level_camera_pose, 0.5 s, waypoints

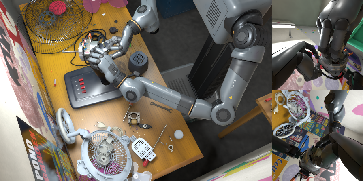R -94 976 579, -95 28 -11, 12 1 -99, 29, tips 16 24 123, 26 70 125, 6 70 126, -14 43 57. L -146 952 525, -83 38 41, 21 89 -40, 5, tips 17 -32 108, 25 -64 111, 6 -44 75, -13 -41 66. Base. Camera 1384, 3 93 38, 100 -4 0
R476744395405528489512501401029t500500500i500500500m500500500r500500500 L463738381417538541521589460005t500500500i500500500m500500500r500500500 B500500500

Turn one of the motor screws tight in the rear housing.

R477744395405528489512501401014t510556466i497467486m500467483 L463740381417538541521589460004i500503498
